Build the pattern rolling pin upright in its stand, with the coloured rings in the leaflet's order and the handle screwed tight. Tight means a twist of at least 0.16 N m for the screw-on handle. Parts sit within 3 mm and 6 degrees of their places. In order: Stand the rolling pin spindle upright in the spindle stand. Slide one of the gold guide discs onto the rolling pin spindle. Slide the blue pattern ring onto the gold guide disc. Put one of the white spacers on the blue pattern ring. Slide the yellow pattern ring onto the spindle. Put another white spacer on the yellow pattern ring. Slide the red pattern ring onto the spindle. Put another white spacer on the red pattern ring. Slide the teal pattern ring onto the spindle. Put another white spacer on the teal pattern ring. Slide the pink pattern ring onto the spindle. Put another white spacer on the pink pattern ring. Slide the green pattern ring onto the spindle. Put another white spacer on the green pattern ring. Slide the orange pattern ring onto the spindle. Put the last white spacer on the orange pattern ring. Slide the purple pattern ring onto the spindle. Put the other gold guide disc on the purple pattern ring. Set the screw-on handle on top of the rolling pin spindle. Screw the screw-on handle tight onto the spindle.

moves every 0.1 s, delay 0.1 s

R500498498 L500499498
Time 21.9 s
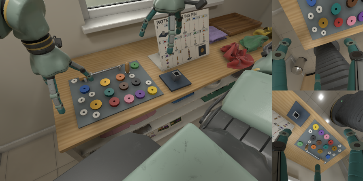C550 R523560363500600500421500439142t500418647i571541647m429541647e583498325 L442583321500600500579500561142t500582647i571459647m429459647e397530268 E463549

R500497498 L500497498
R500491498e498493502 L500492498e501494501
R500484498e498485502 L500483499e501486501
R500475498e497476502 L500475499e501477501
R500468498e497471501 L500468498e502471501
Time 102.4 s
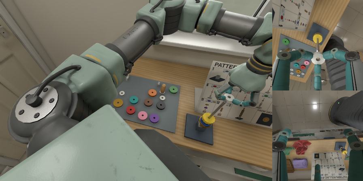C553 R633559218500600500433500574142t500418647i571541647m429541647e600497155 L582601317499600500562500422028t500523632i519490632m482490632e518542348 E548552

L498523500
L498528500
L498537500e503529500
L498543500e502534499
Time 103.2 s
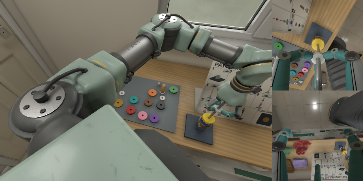C553 R633559218500600500433500574142t500418647i571541647m429541647e600497155 L582623318499600500562500422028t500523632i519490632m482490632e519557348 E548552

Lt500502500i502499500m498499500
Lt500503500i503498500m497498500
hold
Li502499500m497498500
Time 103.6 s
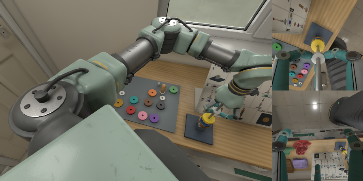C553 R633559218500600500433500574142t500418647i571541647m429541647e600497155 L582625318500600500562500422033t500526632i521488632m479489632e519558348 E548552

Li502499500
hold
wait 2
L493496499t500504500i503498500m497497500
L485492498t500507505i511493509m489493509
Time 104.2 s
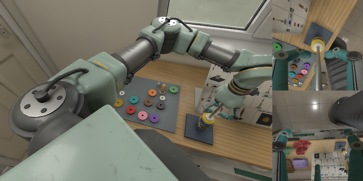C553 R633559218500600500433500574142t500418647i571541647m429541647e600497155 L582625318500600500562500422038t500527632i523487632m477487632e519558348 E548552

L472484496t500511509i510494509
L459479495
L446477497500501500500t500506505
L437481502500502500500t500504502
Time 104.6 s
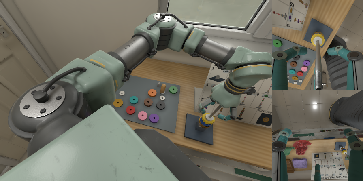C553 R633559218500600500433500574142t500418647i571541647m429541647e600497155 L573620316500600500562500422061t500538641i534481641m466480641e511554354 E548552

L433491510500504500500t500501501
L433502517500507501500t500498498
L434512522500508501500t500499499
L435518524500509501500
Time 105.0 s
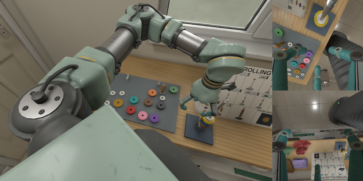C553 R633559218500600500433500574142t500418647i571541647m429541647e600497155 L555617319501600500559500419063t500540642i534481641m466480641e498553360 E548552

L436523524499509500500
L437526524500509500500
L439529523500509500500
L441531523500509500500
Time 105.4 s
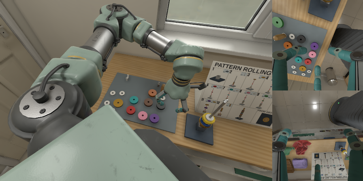C553 R633559218500600500433500574142t500418647i571541647m429541647e601497155 L532625327500600500549500413062t500539641i534481641m466480641e470556365 E548552

L442534522500509501500
L443537521500509501500
L445540521500509500500
L447542520500509500500
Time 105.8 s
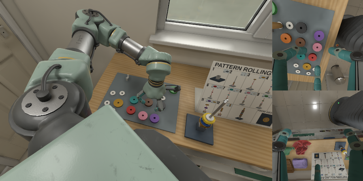C553 R634559218500600500433500574142t500418647i571541647m429541647e601497155 L513637335500600500540500408062t500539641i534481641m466480641e449560364 E548552

L450544519500510500500
L454545517501509500500
L462544514501507500500
L470541511501505500500
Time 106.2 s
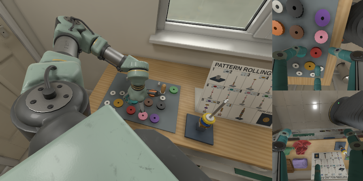C553 R634559218500600500433500574142t500418647i571541647m429541647e601497155 L497652341500600500530500405062t500539641i534481641m466480641e435564359 E548552

L481533507
L489524503500501500500
L496514501
hold
